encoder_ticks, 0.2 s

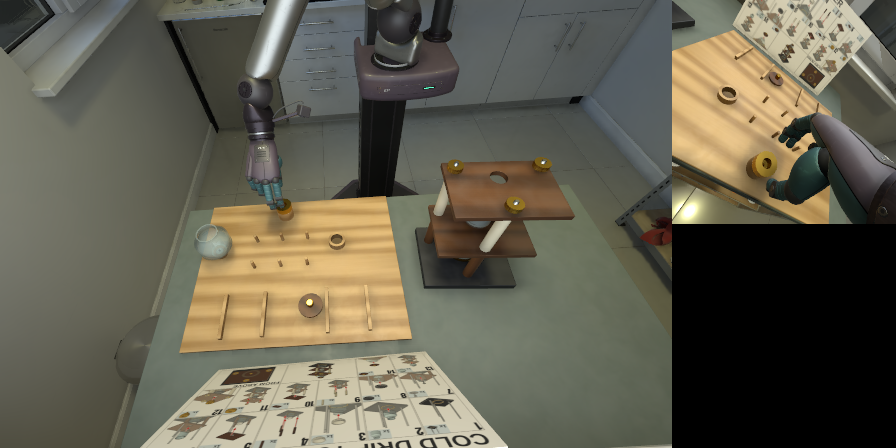R joints 47 42 -6 100 71 34 -110, 452 -341 99, 0 0 -100, 100 -1 0, 54, tips 15 12 124, 24 81 125, 6 81 126, -10 40 66, -22 39 60. Torso joints 762. Base. Camera 957 -191 662, -58 -2 -82, 5 100 -5
2586,2522,1977,3185,2855,2436,791,54,15,12,124,24,81,125,6,81,126,-10,40,66,-22,39,60,762,0,0,2048

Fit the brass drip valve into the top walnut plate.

2595,2538,1990,3186,2876,2423,762,54,14,12,123,23,81,125,7,82,125,-10,41,66,-21,39,60,762,0,0,2048
